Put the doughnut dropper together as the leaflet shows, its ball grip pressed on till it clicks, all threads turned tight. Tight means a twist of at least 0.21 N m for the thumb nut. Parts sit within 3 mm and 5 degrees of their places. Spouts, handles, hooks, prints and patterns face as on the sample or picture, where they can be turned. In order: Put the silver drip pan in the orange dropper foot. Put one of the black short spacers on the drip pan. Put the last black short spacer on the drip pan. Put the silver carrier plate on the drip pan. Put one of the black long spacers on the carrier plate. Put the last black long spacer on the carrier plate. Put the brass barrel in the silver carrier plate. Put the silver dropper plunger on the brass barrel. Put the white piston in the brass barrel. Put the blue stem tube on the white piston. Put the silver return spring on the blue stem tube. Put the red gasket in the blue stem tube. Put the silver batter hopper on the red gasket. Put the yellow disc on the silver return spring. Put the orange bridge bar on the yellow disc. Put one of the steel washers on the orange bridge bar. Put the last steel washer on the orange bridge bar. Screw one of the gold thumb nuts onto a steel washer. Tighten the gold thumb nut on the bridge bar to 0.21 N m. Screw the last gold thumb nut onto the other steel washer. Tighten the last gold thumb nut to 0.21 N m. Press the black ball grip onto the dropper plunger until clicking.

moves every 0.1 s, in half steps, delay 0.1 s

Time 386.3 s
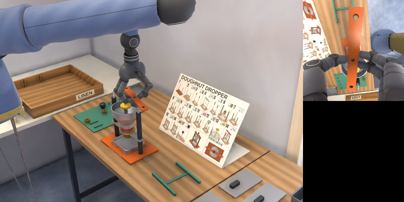C528 R476684599500600500410500457023t500476658i515521660m485521660e512559507

R461504520500474500500
R471504516500482500500
R480502509500490500500
hold
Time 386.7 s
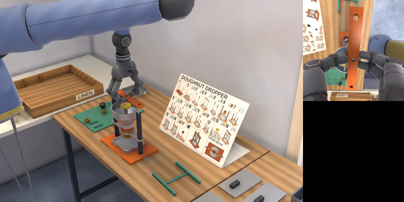C528 R468685604500600500420500440023t500476658i515521660m485521660e512559517

R494496500
R496496500
hold
hold
hold
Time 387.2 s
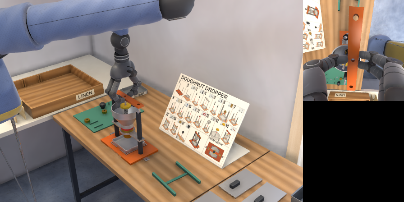C528 R467686605500600500421500439023t500476658i515521660m485521660e512559518

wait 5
R497496510e500500504
R495498522e501498516
R492500538e500498534
R490500549e498502546
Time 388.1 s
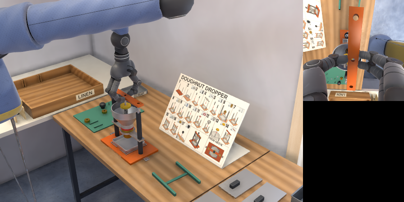C528 R467686607500600500421500439023t500476658i515521660m485521660e512559520

R491500551e498500544
R492502544502500498500
R493510524
R496516508
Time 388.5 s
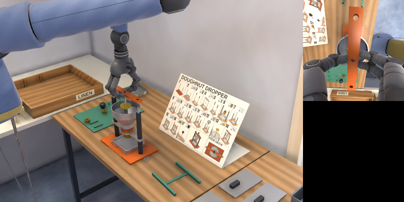C528 R466687618501600500421501439023t500476658i515521660m485521660e512558531

R496520500
R496522498
R496522498
R496522500
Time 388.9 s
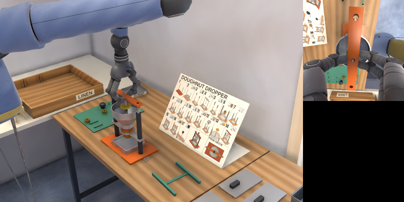C528 R466692618501600500421501439023t500476658i515521660m485521660e512562533

R496522500
R496522500
R496520500
R498516500
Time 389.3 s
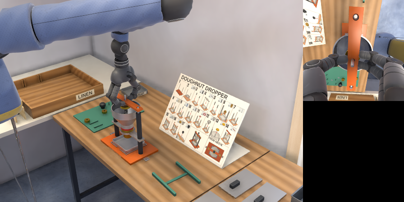C528 R466698618501600500421501439023t500476658i515521660m485521660e513565534

hold
R496500500
R496496500
hold
hold
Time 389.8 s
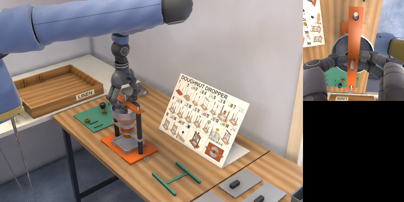C528 R466700618501600500421501439023t500476658i515521660m485521660e513567534

Rt500506497i500495498m500495498
Rt500502499i500498499m500498499
Rt500499500i500501500m500501500
Rt500498500i500502500m500502500
Rt500497500i500503500m500503500
Rt500496500i500504500m500504500
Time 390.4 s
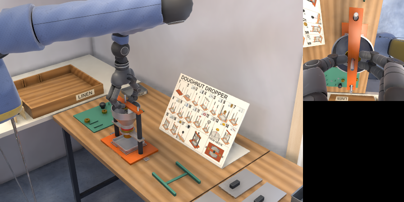C528 R466700618501600500421501439027t500473659i515523660m485523660e513567534

Rt500493500i500508500m500508500
Rt500495500
hold
hold
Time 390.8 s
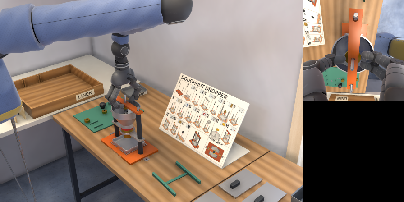C528 R466700618501600500421501439040t500467658i515530660m485530660e513567534

Ri500501500
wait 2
R496492500
R496486500
R496476500e498484496
